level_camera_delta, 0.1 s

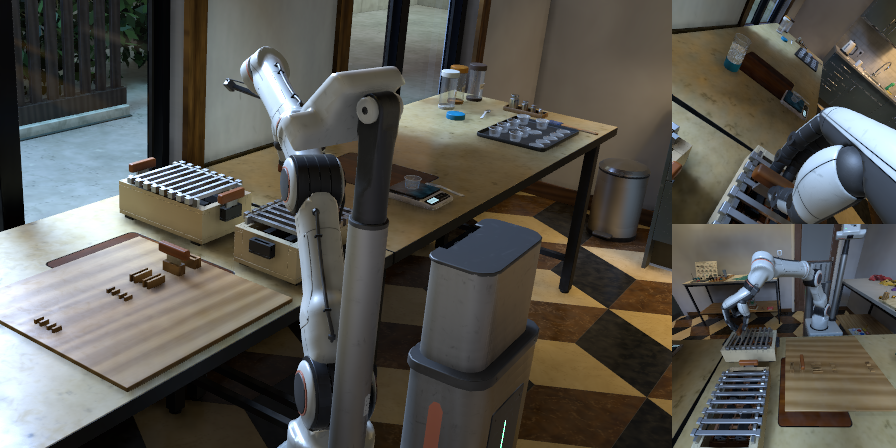R -47 654 1955, 4 100 4, 58 -6 82, 12, tips 22 49 176, 34 82 178, 10 82 178, -14 61 79, -31 60 72. Base. Camera 867, 3 38 93, 100 -8 0

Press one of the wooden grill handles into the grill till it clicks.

R543503530501500500489t505535486i496483493m498483492r500500500l501500500 B500500500
